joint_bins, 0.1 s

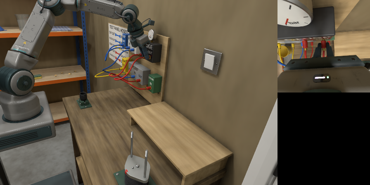R joints -35 34 -68 89 49 59 -41, 651 -89 337, 43 0 -90, -2 -100 -1, 15. Torso joints 516. Camera 128 -888 582, 47 77 -43, 86 -51 5

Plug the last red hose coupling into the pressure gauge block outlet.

129 131 127 126 131 130 127 0 128
